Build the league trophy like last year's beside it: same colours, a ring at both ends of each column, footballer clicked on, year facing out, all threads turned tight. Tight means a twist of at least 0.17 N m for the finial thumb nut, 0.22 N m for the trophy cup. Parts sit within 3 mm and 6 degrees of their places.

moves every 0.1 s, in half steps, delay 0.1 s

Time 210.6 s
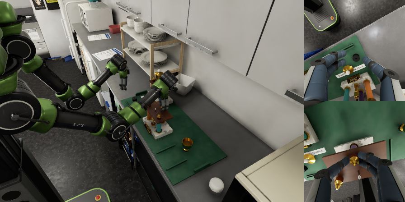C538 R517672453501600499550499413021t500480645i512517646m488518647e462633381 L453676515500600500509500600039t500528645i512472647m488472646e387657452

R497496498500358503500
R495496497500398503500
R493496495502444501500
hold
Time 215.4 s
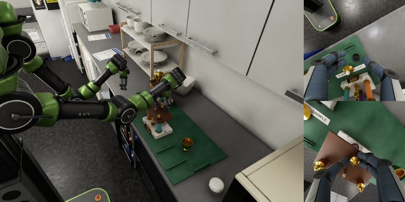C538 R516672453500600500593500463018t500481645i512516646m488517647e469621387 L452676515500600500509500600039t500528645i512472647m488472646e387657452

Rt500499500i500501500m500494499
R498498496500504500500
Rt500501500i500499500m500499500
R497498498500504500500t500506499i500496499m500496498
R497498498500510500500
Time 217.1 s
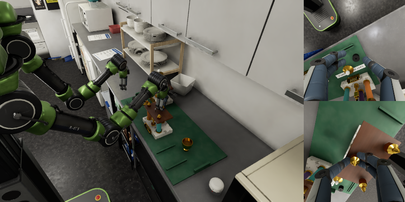C538 R517672453500600500448500415015t500483644i512514646m488515646e451643377 L452676515500600500509500600039t500528645i512472647m488472646e387657452

hold
Rt500507498i500495498m500493498
Rt500503499i500497499m500497499
R500498497500496500500t500500499i500499500m500499500
R500498497500470500500t500499500i500502500m500502500
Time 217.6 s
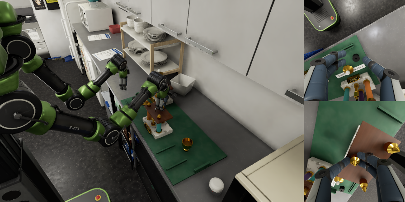C538 R517672453500600500449500414017t500481645i512515647m488516647e451643377 L452676515500600500509500600039t500528645i512472647m488472646e387657452

R497498498499426502500t500499500
R497498498499384502500
R497498498500360500500
R497498498502352501500
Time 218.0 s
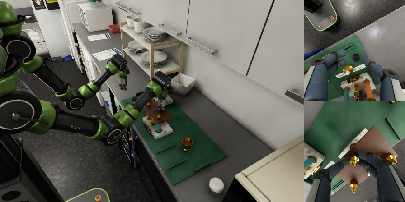C538 R516672453500600498509498400020t500480645i512516646m488517646e456639378 L453676515500600500509500600039t500528645i512472647m488472646e387657452

R497498498502350501500
R497496498502350501500
R497496498502350501500
R497496498503376502500
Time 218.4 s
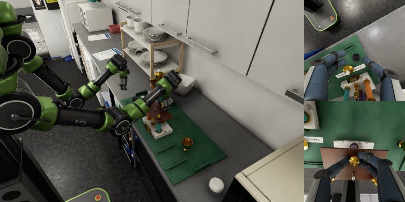C538 R516672453501600499581498442020t500480645i512517646m488517646e465628383 L452676515500600500509500600039t500528645i512472647m488472646e387657452

R497496498502422504500
hold
hold
hold
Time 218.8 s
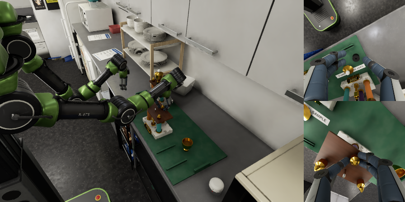C538 R516672453500600500593500463020t500480645i512517646m488517646e469621387 L452676515500600500509500600039t500528645i512472647m488472646e387657452

hold
R497498498500502500500t500503501i500496500m500496500
R497498498500504500500m500495500
Rt500504500i500501500
R498498496501510498500t500502499i500498499m500498499
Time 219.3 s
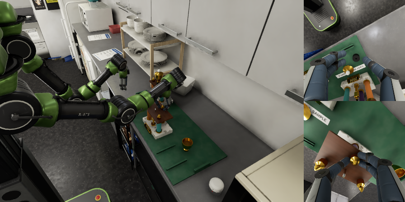C538 R516672453500600500592500462017t500482646i512516647m488516647e469621387 L452676515500600500509500600039t500528645i512472647m488472646e387657452

R500500497501550498500t500506497i500494498m500495498
R500500497500594497500t500510496i500490497m500492497
R500498497500630500500t500511496i500491497m500491497
R500498497502644501500t500511496m500491497
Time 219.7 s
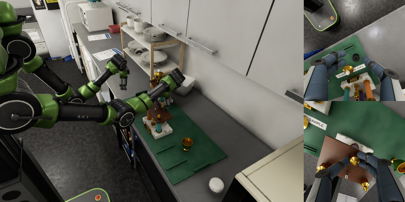C538 R516672453501600499569499427015t500482645i512514646m488515646e465630383 L452676515500600500509500600039t500528645i512472647m488472646e387657452

R500498497503650500500
R500498497503650500500
R500498497503650500500
R500498497503642500500
